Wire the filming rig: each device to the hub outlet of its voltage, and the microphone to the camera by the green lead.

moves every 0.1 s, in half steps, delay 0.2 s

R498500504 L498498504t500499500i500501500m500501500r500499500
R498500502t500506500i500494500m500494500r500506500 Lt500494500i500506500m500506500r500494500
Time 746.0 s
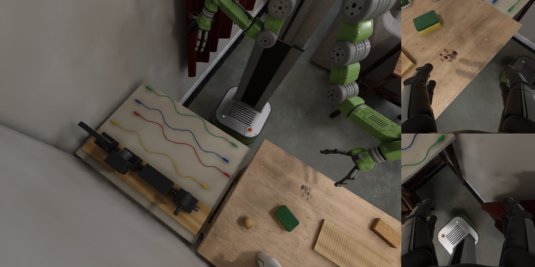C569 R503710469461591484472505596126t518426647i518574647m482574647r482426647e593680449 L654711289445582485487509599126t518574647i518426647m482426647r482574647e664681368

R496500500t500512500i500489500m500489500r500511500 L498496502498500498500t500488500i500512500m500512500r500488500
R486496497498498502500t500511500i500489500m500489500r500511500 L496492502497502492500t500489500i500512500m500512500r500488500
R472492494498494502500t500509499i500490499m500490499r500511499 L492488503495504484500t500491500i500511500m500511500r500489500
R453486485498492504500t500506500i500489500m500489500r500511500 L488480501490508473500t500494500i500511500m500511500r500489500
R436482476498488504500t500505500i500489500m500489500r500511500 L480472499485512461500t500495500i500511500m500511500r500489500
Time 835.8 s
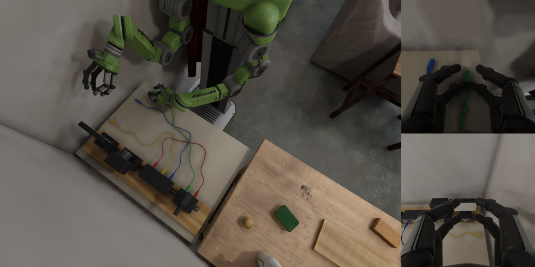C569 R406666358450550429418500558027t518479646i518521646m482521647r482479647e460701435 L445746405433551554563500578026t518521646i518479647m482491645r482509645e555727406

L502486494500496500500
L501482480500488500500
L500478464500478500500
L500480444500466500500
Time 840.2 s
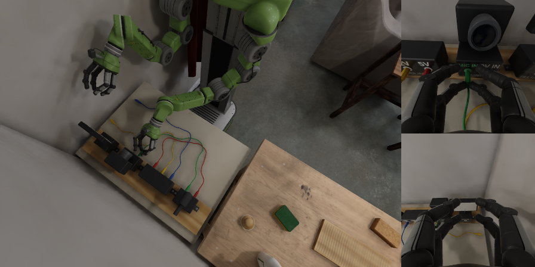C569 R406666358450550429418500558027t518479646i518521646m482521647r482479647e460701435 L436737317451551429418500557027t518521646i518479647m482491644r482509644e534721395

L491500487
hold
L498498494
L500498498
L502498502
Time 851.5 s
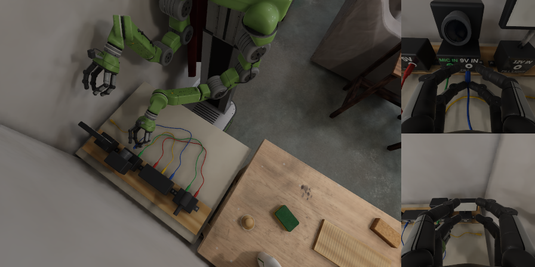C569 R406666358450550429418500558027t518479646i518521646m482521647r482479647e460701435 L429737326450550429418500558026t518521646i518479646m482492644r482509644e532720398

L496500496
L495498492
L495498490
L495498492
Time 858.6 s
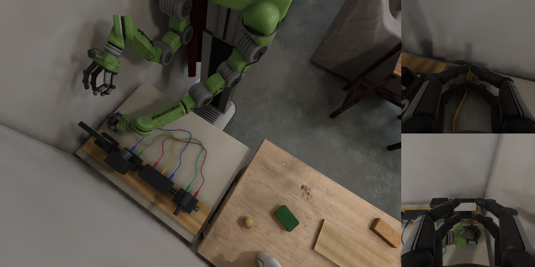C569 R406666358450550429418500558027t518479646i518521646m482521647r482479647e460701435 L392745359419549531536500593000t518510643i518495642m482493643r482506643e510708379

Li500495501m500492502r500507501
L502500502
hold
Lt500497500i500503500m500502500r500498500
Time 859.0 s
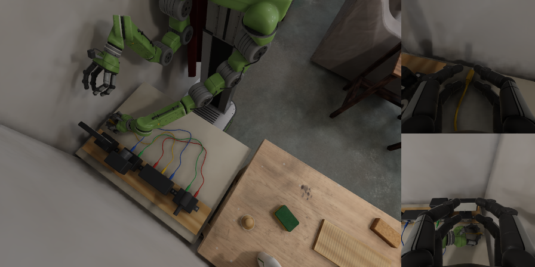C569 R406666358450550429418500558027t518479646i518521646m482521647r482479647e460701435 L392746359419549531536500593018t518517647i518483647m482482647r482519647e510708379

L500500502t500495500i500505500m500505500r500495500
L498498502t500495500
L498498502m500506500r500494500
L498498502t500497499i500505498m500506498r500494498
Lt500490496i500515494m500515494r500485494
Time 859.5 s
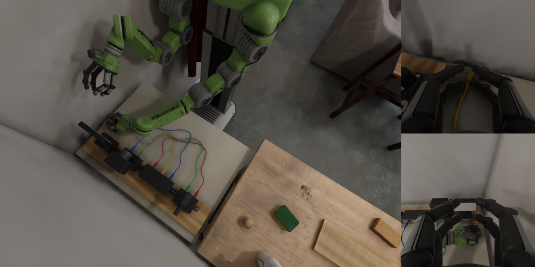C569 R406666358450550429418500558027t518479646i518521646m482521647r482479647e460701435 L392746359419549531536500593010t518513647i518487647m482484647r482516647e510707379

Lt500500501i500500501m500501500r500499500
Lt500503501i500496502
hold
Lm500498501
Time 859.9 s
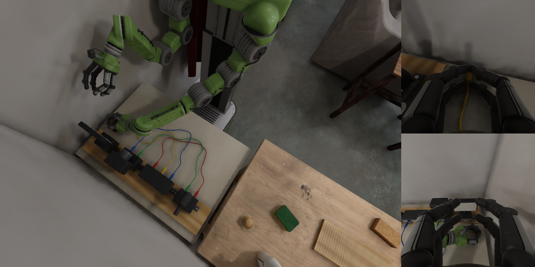C569 R406666358450550429418500558027t518479646i518521646m482521647r482479647e460701435 L392746360419549531536500593000t518508645i518494644m482491645r482510645e509707379

hold
hold
hold
hold
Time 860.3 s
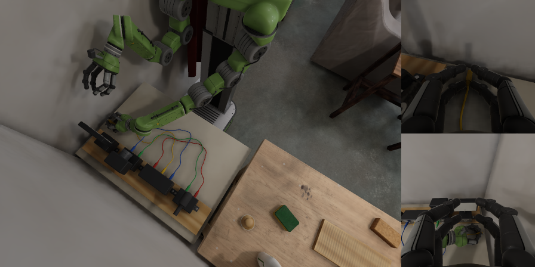C569 R406666358450550429418500558027t518479646i518521646m482521647r482479647e460701435 L392746360419549531536500593008t518512646i518488647m482489647r482512647e509707379

Lt500509500i500490500m500499500r500491496
Lr500482491
Li500492500m500515493r500482491
Lm500519491r500483490
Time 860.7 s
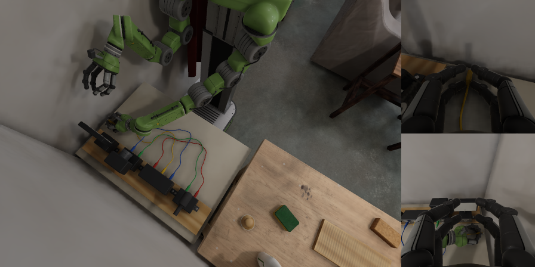C569 R406666358450550429418500558027t518479646i518521646m482521647r482479647e460701435 L392746360419549531536500593011t518514646i518487647m482488647r482510646e509707379

Lr500483489
hold
hold
hold
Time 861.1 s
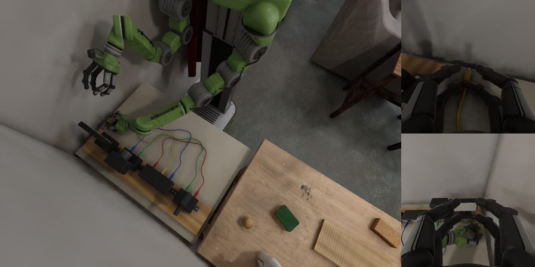C569 R406666358450550429418500558027t518479646i518521646m482521647r482479647e460701435 L391746360419549531536500593026t518521646i518479647m482487647r482502642e509707378

hold
Lm500518492r500484490
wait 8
Lt500495500i500505500m500501500r500508504
hold
L502498502t500499500i500501500m500502500r500507504
Lt500499500i500502500m500496500r500510502
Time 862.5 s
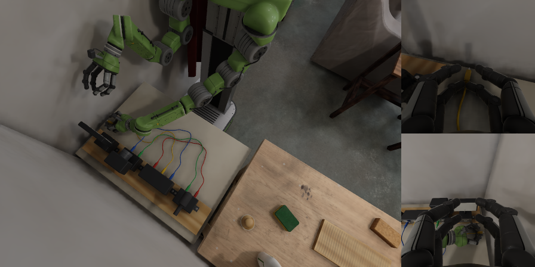C569 R406666358450550429418500558027t518479646i518521646m482521647r482479647e460701435 L392746360419549531536500593022t518518646i518481647m482487647r482505644e509707378

L500498500t500499500r500507501
L494498498m500495500
L494498498
L498498498m500499500
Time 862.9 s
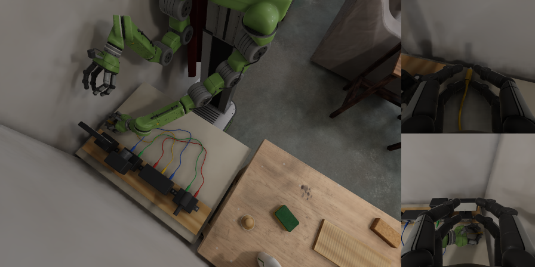C569 R406666358450550429418500558027t518479646i518521646m482521647r482479647e460701435 L391746359419549531536500593017t518516646i518483647m482485647r482515647e509707378

Lm500501500
hold
L502498502
hold
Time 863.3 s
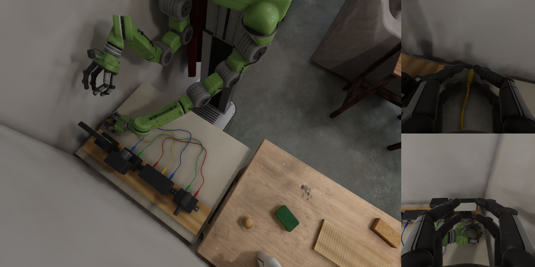C569 R406666358450550429418500558027t518479646i518521646m482521647r482479647e460701435 L390746359419549532536500593016t518516646i518484647m482484647r482516647e508706378

Lt500505500i500495500m500518492r500481492
Lm500503500
Lm500518491r500482491
Lm500518491r500482490
Lm500519491r500483490
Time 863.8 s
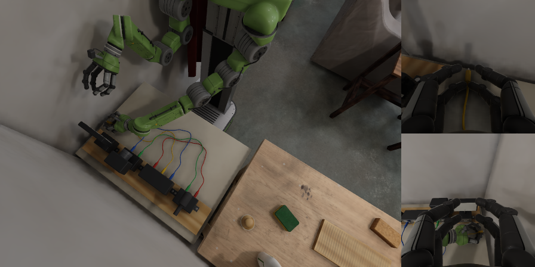C569 R406666358450550429418500558027t518479646i518521646m482521647r482479647e460701435 L390746359419549531536500593024t518520646i518480647m482489645r482506643e508706378

hold
Lm500517492
hold
Lm500516492
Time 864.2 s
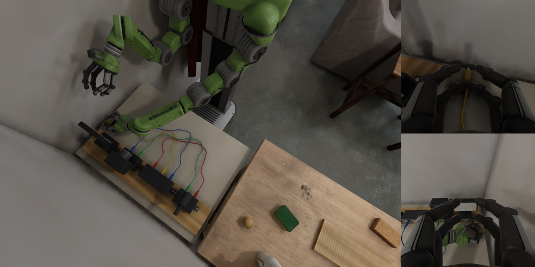C569 R406666358450550429418500558027t518479646i518521646m482521647r482479647e460701435 L390745359419549531536500593026t518521646i518479647m482490644r482505642e508706378

hold
hold
Lm500486502r500520504
Lm500483503r500523505
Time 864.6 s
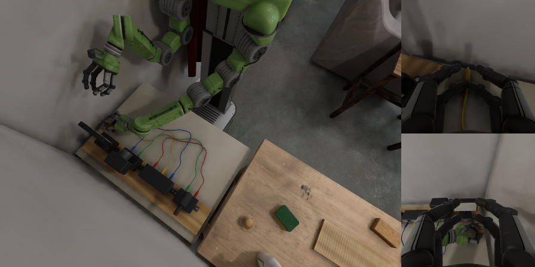C569 R406666358450550429418500558027t518479646i518521646m482521647r482479647e460701435 L390745359419549531536500593026t518521646i518479647m482491644r482505642e508706378

Lm500482503r500526505
Lm500493501r500509502
Lm500498500r500498500
L502496502
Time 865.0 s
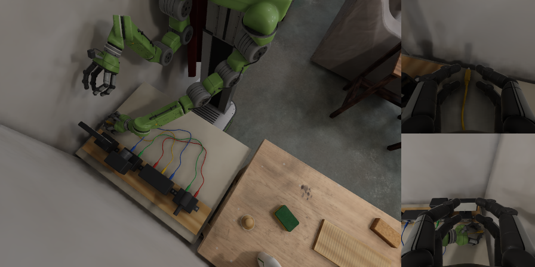C569 R406666358450550429418500558027t518479646i518521646m482521647r482479647e460701435 L390746359419549531536500593026t518521646i518479647m482476647r482526647e508706378

L502490500m500501500r500495499
L504482500m500503500
L504478502
L502476502
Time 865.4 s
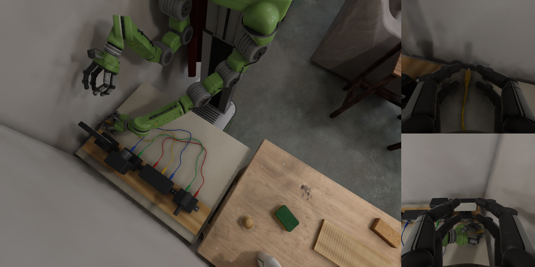C569 R406667358450550429418500558027t518479646i518521646m482521647r482479647e460701435 L390744359419549531536500593026t518521646i518479647m482476647r482522647e508706378

L502480502
L502488500
L502494500
hold
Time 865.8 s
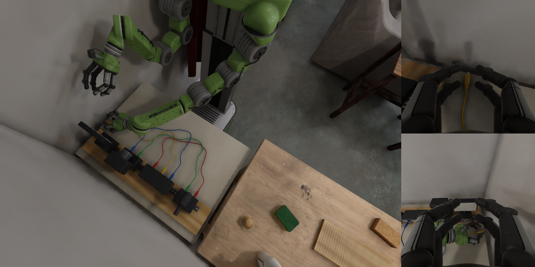C569 R406666358450550429418500558027t518479646i518521646m482521647r482479647e460701435 L390740359419549531536500593026t518521646i518479647m482478647r482521646e508705378

hold
L502496502500498500500
L502494502500496500500
L502494502500490500500
L500494502500484502500
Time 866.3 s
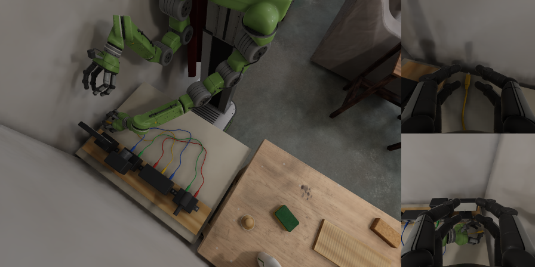C569 R406666358450550429418500558027t518479646i518521646m482521647r482479647e460701435 L390740359419549531535500594026t518521646i518479647m482478647r482521646e508705378

L498498502500480502500
L498502502500482500500
L500504502500488500500
L500502502498494500500
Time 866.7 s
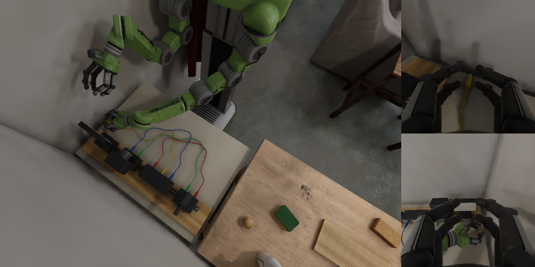C569 R406666358450550429418500558027t518479646i518521646m482521647r482479647e460701435 L389740359415549521524500597026t518521646i518479647m482478647r482521646e511708382

L502502502
hold
hold
L502500500t500499500i500501500m500502500r500499500
L502504500500498502500t500491497i500514495m500514495r500487496
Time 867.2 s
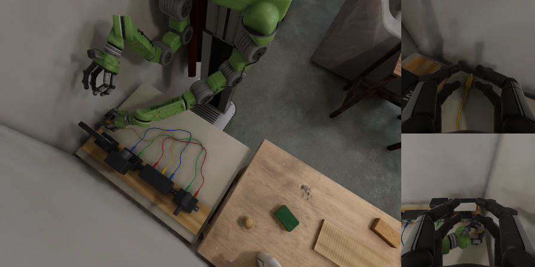C569 R406667358450550429418500558027t518479646i518521646m482521647r482479647e460701435 L389740359415549517520500598026t518521646i518479647m482478647r482521646e512709383

L500510502t500498500i500502500m500502500r500498500
L500518502t500495499i500509498m500509498r500492498
L500518500t500485494i500522490m500522490r500478490
L500516500500498500500t500498499i500503499m500503499r500497499
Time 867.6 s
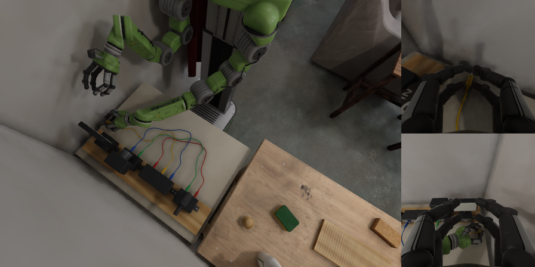C569 R406666358450550429418500558027t518479646i518521646m482521647r482479647e460701435 L389742359414549516519500598015t518516645i518485645m482485645r482515645e512710384

L502510500t500505502i500491503m500492503r500508503
L502508502m500487505r500512505
Lm500489504
L502500502t500502501i500497501m500494502r500503501
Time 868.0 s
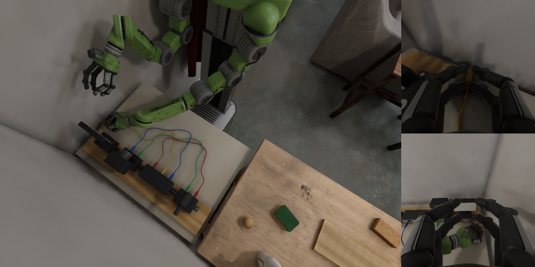C569 R406666358450550429418500558027t518479646i518521646m482521647r482479647e460701435 L388746359414549516518500598010t518514645i518488645m482488645r482513645e511710384

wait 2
L502500500t500498500i500502500m500502500r500498500
L500500502t500495500i500504500m500505500r500496500
L498498502i500504500
L498498502t500499500i500501500m500501500r500499500
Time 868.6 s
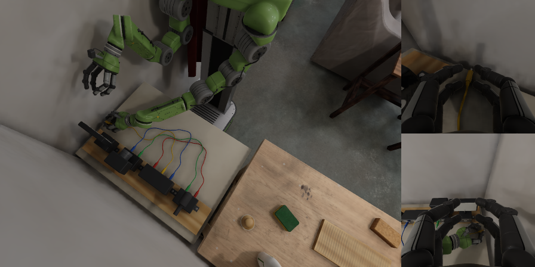C569 R406666358450550429418500558027t518479646i518521646m482521647r482479647e460701435 L388746359414549516518500598018t518517646i518483646m482483647r482517646e511710384

Lt500492497i500513495m500513495r500487495
Lt500483492i500525488m500526487r500474488
L502498502t500476487i500533480m500533480r500467480
Lt500483491i500523487m500528484r500472484
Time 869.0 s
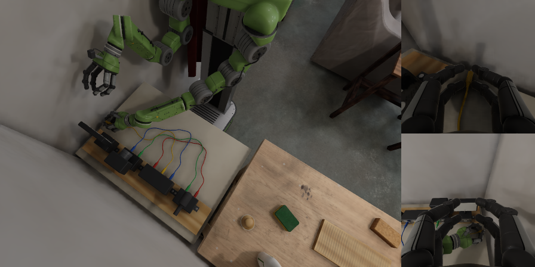C569 R406667358450550429418500558027t518479646i518521646m482521647r482479647e460701435 L388746359414549516518500598008t518512646i518488646m482488646r482512646e511710384

Lt500505503i500492504m500496502r500504502
Lm500496503r500505503
Lt500514502i500490503m500511494r500489494
Lt500512501i500487502m500517491r500483491
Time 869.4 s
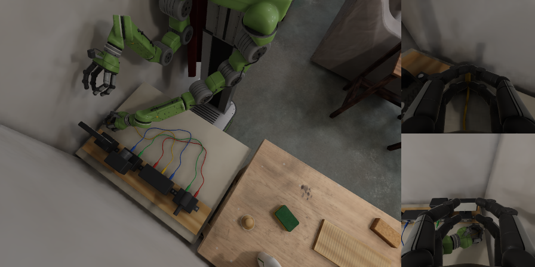C569 R406666358450550429418500558027t518479646i518521646m482521647r482479647e460701435 L387746359414549516518500598000t518507644i518495643m482491645r482509645e511710384

hold
Lm500514493r500485493
hold
hold
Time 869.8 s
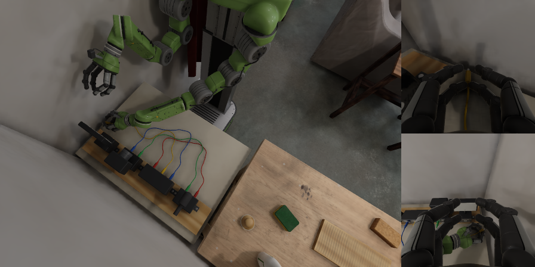C569 R406666358450550429418500558027t518479646i518521646m482521647r482479647e460701435 L387746359414549516518500598022t518520647i518482647m482491645r482509645e511710384

hold
hold
hold
hold
Lm500515492r500484492
Lm500516491r500484491
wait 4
Lm500516492
hold
hold
hold
L502494500
L504490500
L506486500500496500500
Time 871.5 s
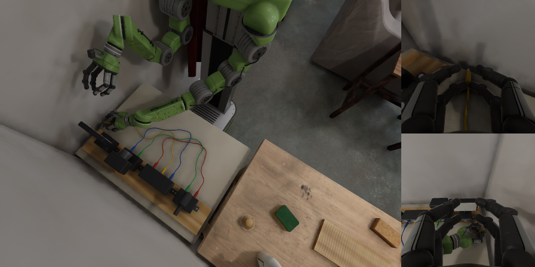C569 R406666358450550429418500558027t518479646i518521646m482521647r482479647e460701435 L387746359414549516518500598026t518521647i518479647m482491644r482509644e511710384

L508482497500488500500
L512476495500480500500
L520476493500468500500
L525478490500458500500
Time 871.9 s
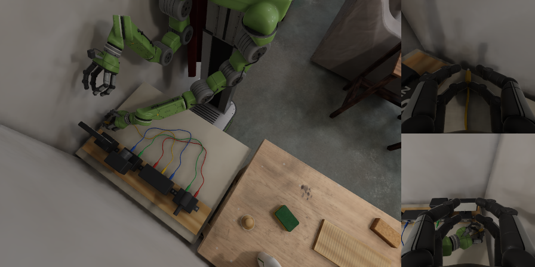C569 R406667358450550429418500558027t518479646i518521646m482521647r482479647e460701435 L388743358413549510512500599026t518521647i518479647m482491644r482509644e512710385

L529484488500450500500
L529486486500444500500
L529490486498442500500
L529492484498442500500
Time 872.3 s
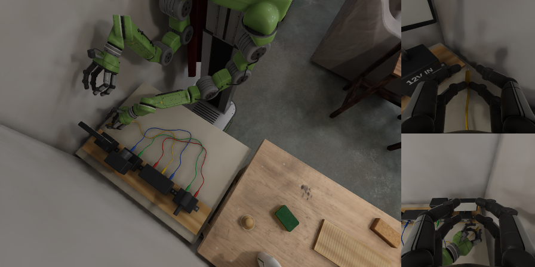C569 R406666358450550429418500558027t518479646i518521646m482521647r482479647e460701435 L394739355415550483480499598026t518521647i518479647m482491644r482509644e519713392

L531494484498442500500
L529492484498442500500
L525492484498448500500
L519494483498456500500
